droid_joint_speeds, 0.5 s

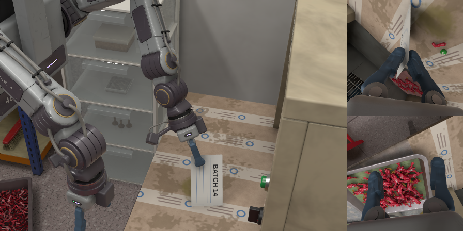R joints 151 6 -5 101 4 -49 -11, 414 -278 191, 0 0 -100, 0 100 0, 72. L joints 125 -3 30 93 18 0 42, 503 39 100, 52 -20 -83, -43 78 -46, 2. Torso joints 404. Base. Camera 806 -781 936, -32 71 -63, 91 42 1

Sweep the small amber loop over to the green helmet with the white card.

[0.00, 0.00, 0.00, 0.00, 0.00, 0.00, 0.00, 0.00, 0.17, 0.28, -0.15, 0.44, -0.11, 0.21, -0.15, 1.00, 0.000, 0.000, 0.000, 0.000]
